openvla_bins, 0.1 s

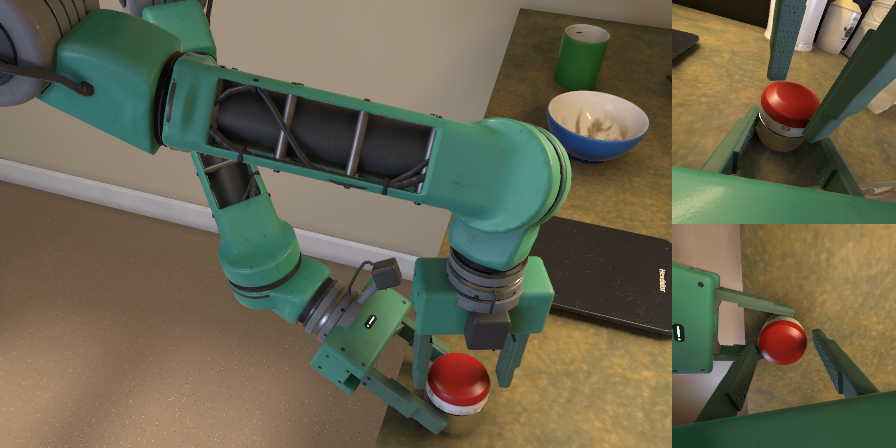R 123 149 657, -2 76 65, 100 -1 3, 72. L 120 178 683, 82 57 -12, -48 56 -67, 61. Base. Camera 593, 1 -76 -64

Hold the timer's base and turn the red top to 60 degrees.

128 128 128 128 128 128 127 128 128 128 128 128 128 127 128 128 128
